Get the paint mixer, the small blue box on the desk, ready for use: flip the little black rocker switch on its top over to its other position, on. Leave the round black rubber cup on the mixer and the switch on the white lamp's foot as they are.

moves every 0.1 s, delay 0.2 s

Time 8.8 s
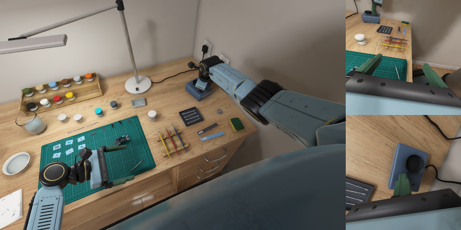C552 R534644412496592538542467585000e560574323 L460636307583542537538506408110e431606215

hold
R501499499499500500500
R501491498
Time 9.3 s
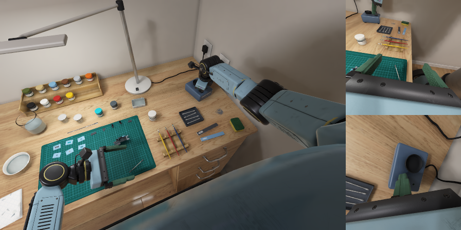C552 R535643412496593537542468585000e561574323 L460636306583542536538506408110e431606214

R501466485500500500540
R502466477500500500540
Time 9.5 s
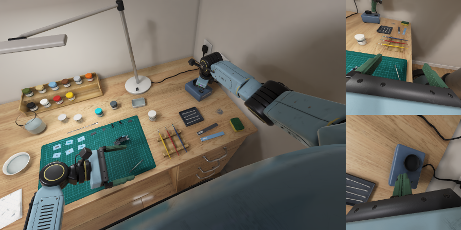C552 R535637410496592538542467585015e566574321 L460636307583542536538506408110e431606214

R503469472499500500540
R503475472499500500540
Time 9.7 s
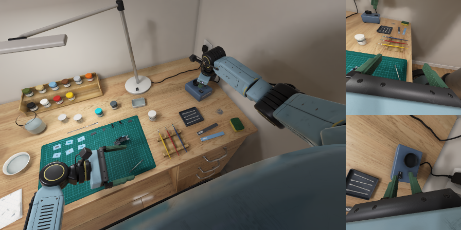C552 R535629405496592538542467585044e574575319 L460636307583542536538506408110e431606214

R502481475500500500540e520503488
R501487479500500500538
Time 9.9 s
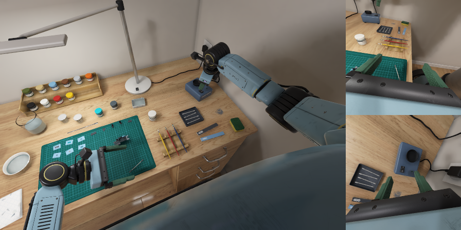C552 R536624399496593538542467585072e580575317 L460636307583542536538506408110e431606215

R501491484
R501495492
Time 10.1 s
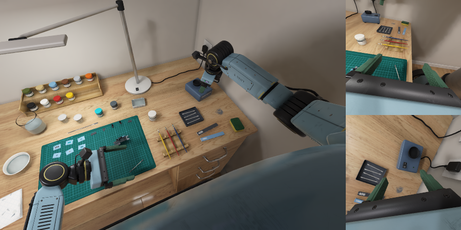C552 R536621394496592538542467585101e583576314 L460637307583542536538506408110e431606215

R500499497
hold
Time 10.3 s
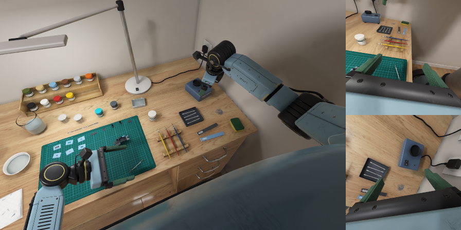C552 R536620392496592538542467585110e585576313 L460637307583542536538506408110e431606215

hold
hold
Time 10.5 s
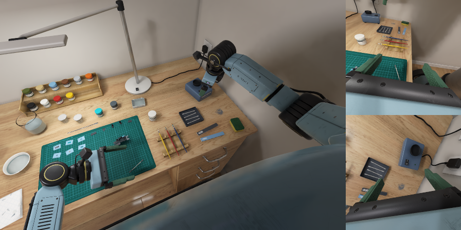C552 R536620392496593538542467585110e585576313 L460637307583542537538506408110e431606215

hold
hold
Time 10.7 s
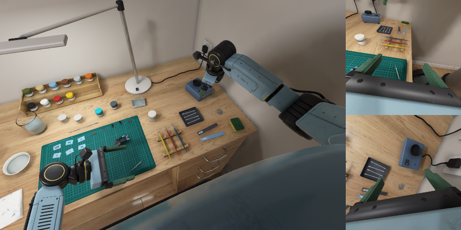C552 R536620392496593538542467585110e585576313 L460637307583542537538506408110e431606215

hold
hold
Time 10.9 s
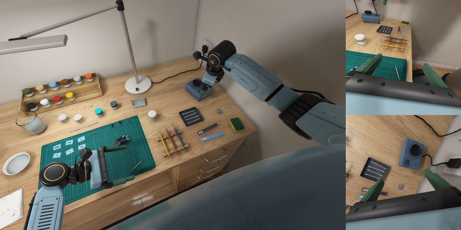C552 R536620392496593538542467585110e585576313 L460637307583542537538506408110e431606215

hold
hold
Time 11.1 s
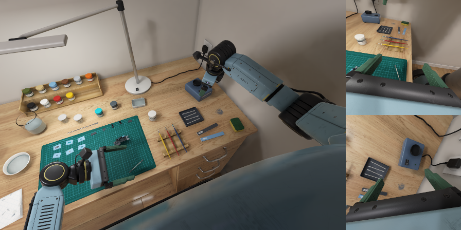C552 R536620392496593538542467585110e585576313 L460637307583542537538506408110e431606215

done
